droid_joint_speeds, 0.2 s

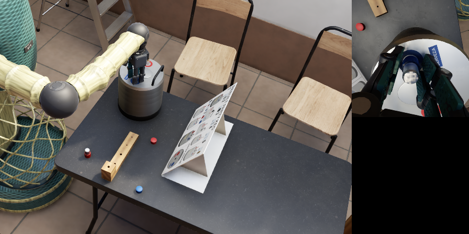R joints 101 20 81 107 99 82 -142, 634 102 248, 0 0 -100, -74 67 0, 32. Torso joints 644. Camera 1081 -1120 1535, -13 64 -76, 94 31 10

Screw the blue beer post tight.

[0.00, -0.01, 0.00, -0.01, 0.00, 0.00, 0.02, 1.00, 0.000]
